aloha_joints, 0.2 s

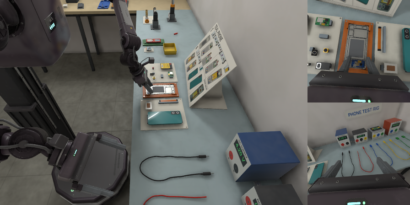R joints 2 102 -93 139 73 -22 -117, 322 -385 222, 88 -15 -46, -20 -98 -7, 110. L joints 64 43 -112 107 -31 -52 -47, 435 139 30, 48 0 -88, 1 -100 1, 46. Torso joints 815. Base. Camera 412 -585 681, 4 69 -73, 100 -5 0
[1.112, 0.756, -1.949, 1.872, -0.547, -0.904, -0.816, 0.42, 0.026, 1.783, -1.618, 2.434, 1.282, -0.382, -2.044, 1.00, 0.815, 0.000, 0.000, 0.000]

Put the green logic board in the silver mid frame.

[1.119, 0.768, -1.931, 1.890, -0.582, -0.904, -0.801, 0.50, 0.026, 1.783, -1.618, 2.434, 1.283, -0.382, -2.044, 1.00, 0.816, 0.000, 0.000, 0.000]
